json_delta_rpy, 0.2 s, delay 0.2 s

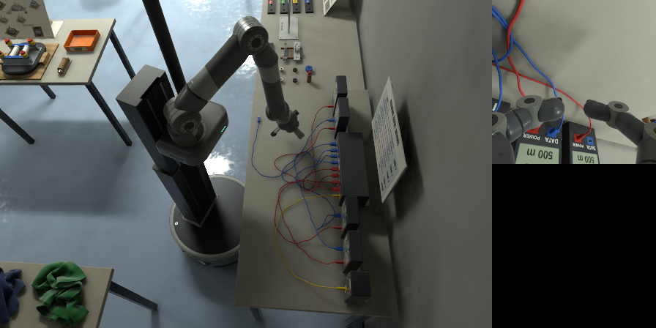R 379 396 97, 17 41 -90, -86 51 7, 21, tips 0 -23 158, 30 125 157, 0 21 160, -30 125 157. Base. Camera 731 -588 1507, -30 42 -86, 89 45 -8

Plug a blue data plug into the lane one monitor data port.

{"arm": {"position": {"x": -31.4, "y": -0.5, "z": -2.0}, "rotation": {"roll": 0.5, "pitch": 0.4, "yaw": 7.6}}}
